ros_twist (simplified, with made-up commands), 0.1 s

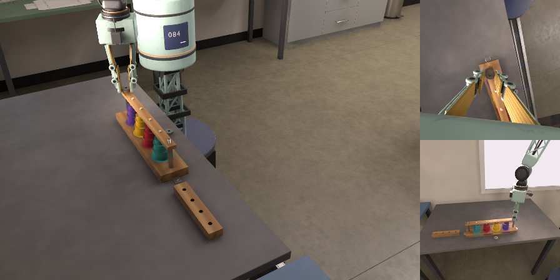R 578 -389 943, 0 0 -100, 41 91 0, 30. Base. Camera 1868 -725 1574, -74 38 -56, 46 89 -1

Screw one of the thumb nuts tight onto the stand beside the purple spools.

twist: {linear: {x: 0.000, y: 0.000, z: 0.000}, angular: {x: 0.00, y: 0.00, z: 0.00}}
gripper: {position: 0.039}
cmd_vel: {linear: {x: 0.000, y: 0.000}, angular: {z: 0.00}}
